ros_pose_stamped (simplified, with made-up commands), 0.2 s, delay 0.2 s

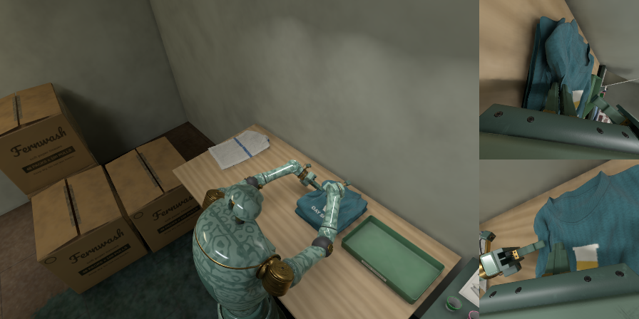R 693 39 121, 43 44 -79, 16 -90 -41, 0. L 703 133 66, 34 -73 -59, 3 -62 78, 5. Base. Camera -186 -667 1428, 33 67 -67, 82 -55 -14
right_pose: {position: {x: 0.6929, y: 0.0388, z: 0.1211}, orientation: {x: -0.946, y: -0.031, z: -0.232, w: 0.225}}
right_gripper: {position: 0.0000}
left_pose: {position: {x: 0.7025, y: 0.1330, z: 0.0663}, orientation: {x: 0.888, y: 0.090, z: 0.147, w: 0.426}}
left_gripper: {position: 0.0054}
base: {forward: 0.0000, left: 0.0000, turn_left: 0.000}

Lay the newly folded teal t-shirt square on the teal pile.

right_pose: {position: {x: 0.6930, y: 0.0388, z: 0.1210}, orientation: {x: -0.946, y: -0.031, z: -0.232, w: 0.226}}
right_gripper: {position: 0.0002}
left_pose: {position: {x: 0.7024, y: 0.1314, z: 0.0580}, orientation: {x: 0.881, y: 0.091, z: 0.147, w: 0.441}}
left_gripper: {position: 0.0055}
